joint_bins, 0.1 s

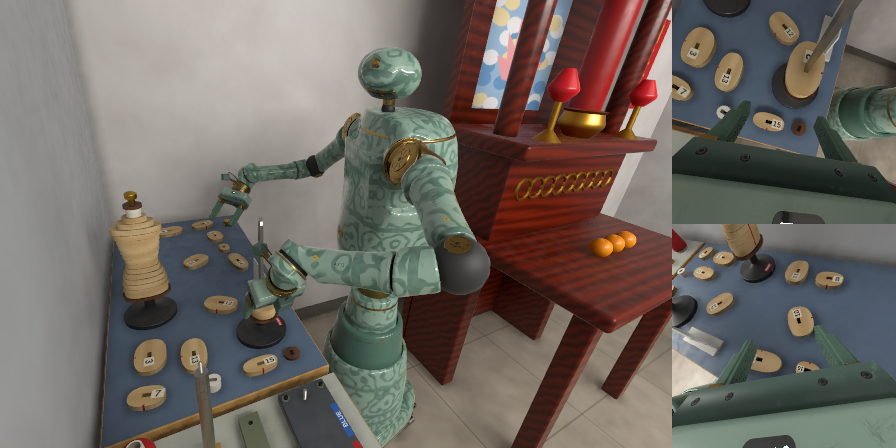R joints 27 48 -32 94 94 -56 -21, 531 -244 947, 49 59 -65, 77 -64 0, 82. L joints 31 78 -47 117 108 -60 -26, 389 299 972, 21 -49 -85, -93 -37 -2, 89. Torso joints 406. Base. Camera 413 944 1485, -23 -88 -42, -97 22 8

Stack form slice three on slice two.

128 128 128 127 130 127 127 191 131 126 127 124 125 118 135 207 128 128 128 128
